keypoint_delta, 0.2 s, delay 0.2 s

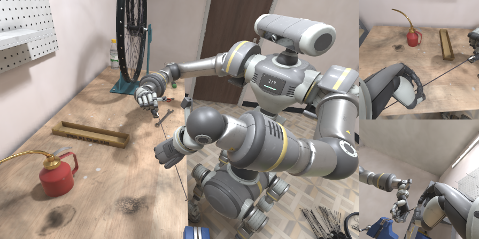R -30 316 509, 37 33 -87, -4 -93 -37, 5, tips 14 27 91, 15 52 92, 5 37 62, -8 34 55, -18 33 50. L 23 368 398, 20 74 64, 86 -45 25, 0, tips 15 -33 90, 17 -43 92, 5 -37 57, -8 -34 51, -18 -34 47. Camera 1413, 7 54 84, 99 -13 0

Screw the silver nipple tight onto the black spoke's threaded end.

R502497500479502492521505510t500500500i500499500m500500500l500500500 L500500500t500497499i500502499r500500500l500500500
